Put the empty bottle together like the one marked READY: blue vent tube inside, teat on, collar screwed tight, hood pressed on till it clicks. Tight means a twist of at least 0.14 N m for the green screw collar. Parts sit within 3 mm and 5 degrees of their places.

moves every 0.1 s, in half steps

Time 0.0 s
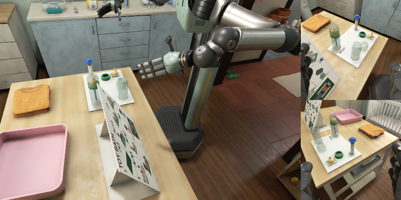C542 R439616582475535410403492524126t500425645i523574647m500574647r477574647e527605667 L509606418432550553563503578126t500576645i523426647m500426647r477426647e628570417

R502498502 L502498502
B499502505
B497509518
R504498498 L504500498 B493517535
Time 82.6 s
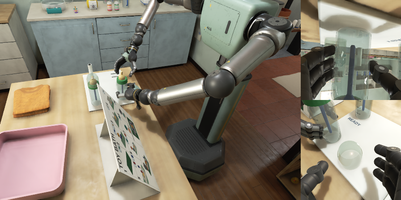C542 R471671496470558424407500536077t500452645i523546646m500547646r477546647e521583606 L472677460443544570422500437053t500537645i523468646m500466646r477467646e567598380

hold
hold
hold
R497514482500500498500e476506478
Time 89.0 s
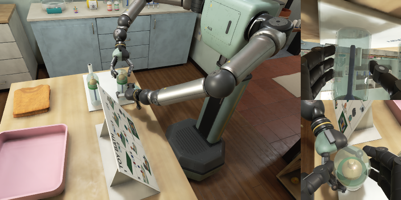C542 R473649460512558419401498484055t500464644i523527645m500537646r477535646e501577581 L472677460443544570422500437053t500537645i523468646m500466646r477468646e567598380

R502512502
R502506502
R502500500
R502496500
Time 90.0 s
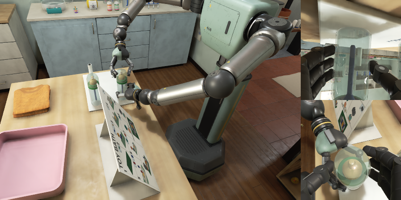C542 R473649460513559420401499484057t500463644i523528646m500538647r477536647e501577581 L472677460443544570422500437054t500538645i523468646m500466647r477467647e567597380

hold
Ri500501500r500501500 Li500499500r500499500
Rt500500499i500501500m500501500 Lt500500499m500499500
Rt500498500i500503500m500503500r500503500 Lt500502500i500497500m500497500r500497500
R504496502t500494500i500509500m500507500r500507500 L504498500t500506500i500491500m500493500r500492500
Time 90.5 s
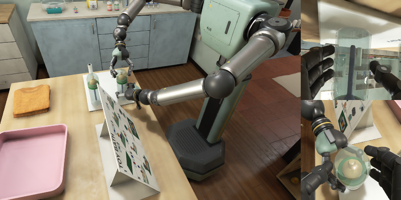C542 R473649460513559420401499484061t500461644i523530646m500540647r477538647e501577581 L472677460443544570422500437059t500540644i523466646m500464647r477465647e567598380

R501488512t500489501i500515501m500509500r500509500 Lt500511500i500488500m500491500r500489500
R500480524t500489501i500516501m500510500r500510500 L506496496t500511500i500487500m500489500r500488500
R499472534i500513501 L515488485t500511500i500489500m500489500r500489500
R497468538t500495500i500507500m500503500 L526478472t500506500
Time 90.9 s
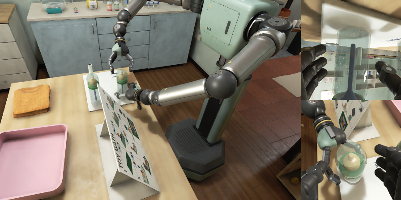C542 R472645465512559420401499484082t500451645i523547647m500550647r477549647e503575586 L473676459443544570422500437081t500551645i523452647m500452647r477452647e568597378

R497460542 L533470461
R498452544m500499500 L537464455
R496446548e523478532 L544452448
R496444548e522478530 L548444446
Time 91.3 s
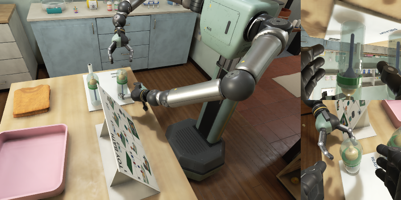C542 R470634476512559420401499484084t500449645i523550647m500550647r477550647e509572594 L482667447443544570423500437088t500553645i523449647m500448647r477448647e576590368

R497450540e518484525 L544448450
R500462530 L533458461
R499480516 L519474480
hold
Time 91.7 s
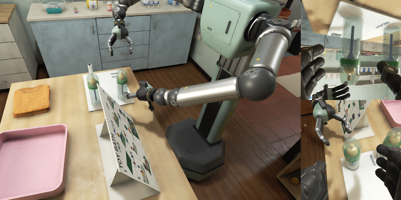C542 R470628482512559420401499484084t500449645i523550647m500550647r477550647e513569598 L488659441443544570422500437088t500553645i523449647m500448647r477448647e585582361

hold
L500500500
R504498500
hold
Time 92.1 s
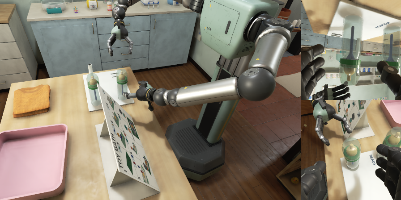C542 R469628482513559420401499484084t500449645i523550647m500550647r477550647e512569598 L487660441443544570422500437088t500553645i523449647m500448647r477448647e585582361

hold
hold
hold
hold
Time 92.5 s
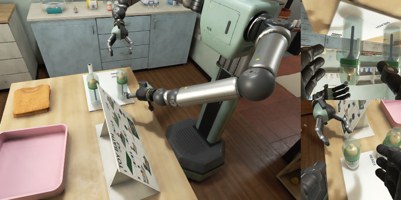C542 R469628482512559420401499484084t500449645i523550647m500550647r477550647e512569598 L487660441443544570422500437088t500553645i523449647m500448647r477448647e585582361

hold
hold
hold
hold
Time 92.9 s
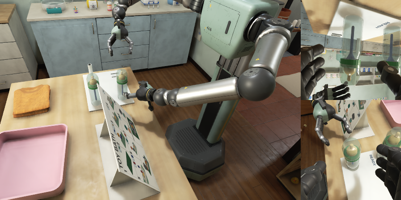C542 R469628482512559420401499484084t500449645i523550647m500550647r477550647e512569598 L487660441443544570422500437088t500553645i523449647m500448647r477448647e585583361

done
